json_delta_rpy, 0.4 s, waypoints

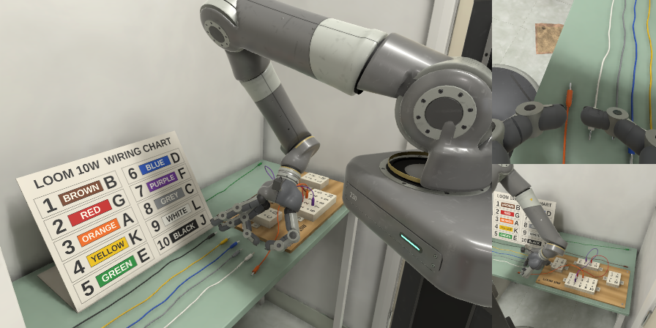R 225 -288 53, 53 44 -72, 73 -67 12, 14, tips 0 -20 158, 30 124 157, 0 17 160, -30 123 159. Base. Camera 464 377 562, -27 -88 -38, -96 29 1

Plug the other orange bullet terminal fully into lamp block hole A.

{"arm": {"position": {"x": 13.7, "y": 13.9, "z": -24.8}, "rotation": {"roll": -0.1, "pitch": 0.0, "yaw": 0.1}, "thumb": {"thumb_x": 0.0, "thumb_y": 0.1, "thumb_z": 0.1}, "index": {"index_x": 0.0, "index_y": -0.3, "index_z": -0.2}, "middle": {"middle_x": 0.0, "middle_y": 0.2, "middle_z": -0.6}, "ring": {"ring_x": 0.0, "ring_y": 2.2, "ring_z": -2.2}}}
